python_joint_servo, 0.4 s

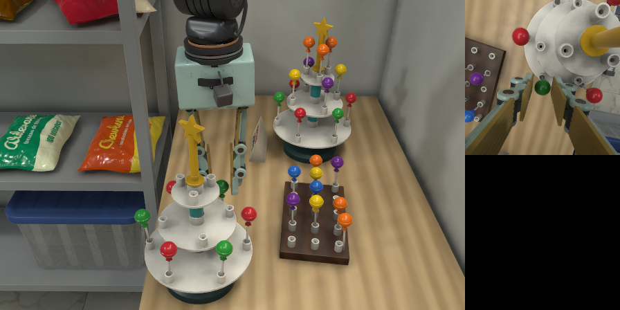R joints 30 51 94 -5 37 -29, 743 -432 167, -5 -4 -100, -5 100 -3, 32. Torso joints 221. Base. Camera 63 -458 704, 82 1 -58, 1 -100 0
arm.servo_j([0.522, 0.891, 1.635, -0.095, 0.642, -0.499])
arm.gripper.move(0.032)
torso.move(0.221)
base.move(0.000, 0.000, 0.000)

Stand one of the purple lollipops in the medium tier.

arm.servo_j([0.506, 0.858, 1.634, -0.114, 0.683, -0.590])
